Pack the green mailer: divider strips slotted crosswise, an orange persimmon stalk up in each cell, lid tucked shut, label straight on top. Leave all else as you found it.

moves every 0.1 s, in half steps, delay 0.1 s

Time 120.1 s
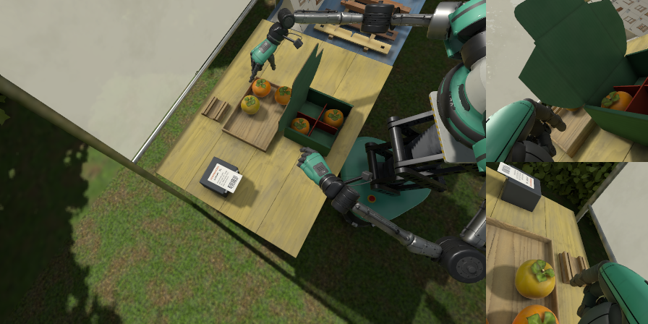C570 R495718425493599491417490445071t515488623i515605624m506544577r490540566l479539559e600683449 L534716328481591537543542420053t515500624i514407625m506457574r490460566l479461559e623694247

Rm500500498
Lt500502500i502498500m500500504
Lt500505500i504494500m499495522
Lt501509500i506491500m499473544
Lt501510499i506492499m500448546
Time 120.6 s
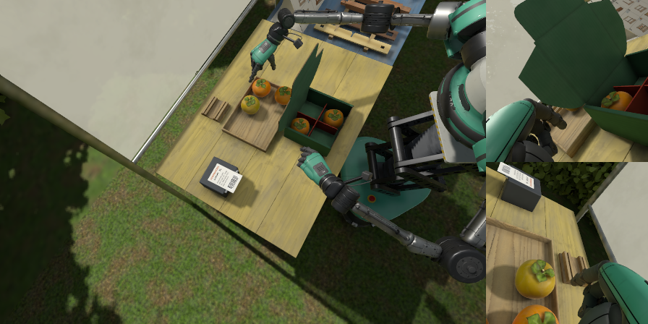C570 R495718425493599491417490445072t515488623i515606624m506544574r490540566l479539559e600683449 L534716328481591537543542420064t515505624i518401625m505453597r490460566l479461559e623694247

Li506494499m501444529
Lm501464508
Lm501481500
hold
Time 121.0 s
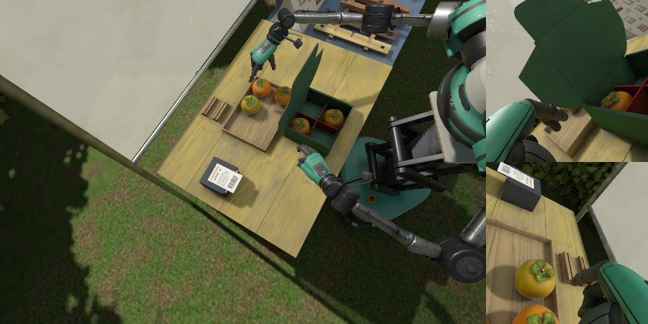C570 R495718425493599491417490445072t515488623i515606624m506544574r490540566l479539559e600683449 L534716328481591537543542420096t515512623i524394624m506400625r490460566l479461559e623694247

R500504500t500504501i500498501 Lt500498501i500502501m500504500
R495524497t500506502 Lt500492501i500508501m500511500
R490546494t500512503i500492503m500500498r500501499l500501499 Lt500489501i500511501m500511500
R492554494t500501501i500497501m500499500r500501500l500501500 Lt500487501i500512500m500511500
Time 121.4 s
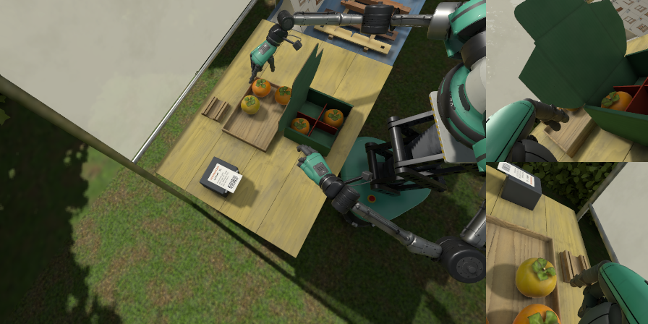C570 R494721424493599491417490445066t515492624i515603625m506544574r490540566l479539559e599683449 L534716328481591537543542420092t515508624i524400626m506403625r490460566l479461559e623694247

R495548497 Li500511500m500512500
R498542499m500500501r500500501 Li500511500m500512500
R500538500 Lt499497498i500512500m500512500
R502536499 Lt499493499i500511500m500511500
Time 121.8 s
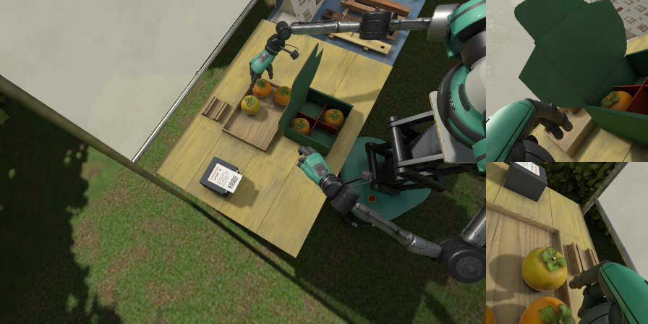C570 R493732424493599491417490445064t515493624i515601625m506543574r490541566l478540559e599687445 L534716328481591537543542420064t515496625i524416626m506418626r490460566l479461559e623694247

R500534500 Lt500490500i500506500m500505500
R500520500 Lt500489500i500505500m500504500
Lt500499500i500502500
Lt500497499i499505499m500504499r500500499l500499499
